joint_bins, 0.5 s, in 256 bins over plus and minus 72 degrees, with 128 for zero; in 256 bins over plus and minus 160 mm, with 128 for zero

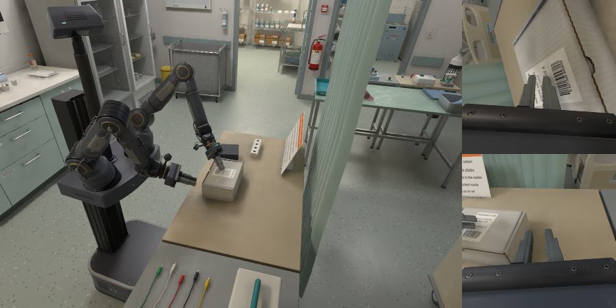R joints -13 46 6 136 9 -65 154, 479 -37 987, 88 31 -37, 33 -94 0, 18. L joints 13 38 -4 118 116 28 -76, 529 180 931, 64 -47 -61, -52 31 -79, 10. Torso joints 564. Base. Camera 946 -899 1771, -27 79 -55, 94 34 3

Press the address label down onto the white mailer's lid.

128 128 128 128 128 128 128 42 128 133 128 123 127 128 129 24 128 128 128 128
